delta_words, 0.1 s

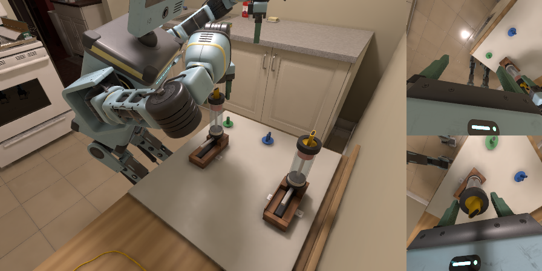R 32 410 693, 0 100 1, 97 0 26, 72. L 206 279 948, 0 100 0, -21 0 -98, 110. Base. Camera 657, -2 64 76, 100 4 0

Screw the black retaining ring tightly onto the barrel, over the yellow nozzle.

R right 0 ccw 28 L right 0 B500500500
